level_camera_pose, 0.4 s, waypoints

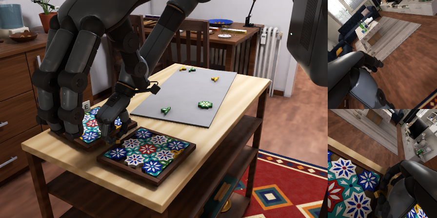R -150 465 754, -1 100 -1, -69 -1 -72, 4, tips 17 30 108, 25 57 109, 6 45 64, -14 42 56. L -66 123 289, 0 100 -1, 63 0 77, 96, tips 17 13 122, 29 -106 123, 6 -107 125, -18 -107 121. Base. Camera 1285, -1 44 90, 100 1 0
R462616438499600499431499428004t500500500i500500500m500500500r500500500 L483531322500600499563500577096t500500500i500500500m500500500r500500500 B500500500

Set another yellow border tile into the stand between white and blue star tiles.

R463618438498600501432499426000t501507498i500493497
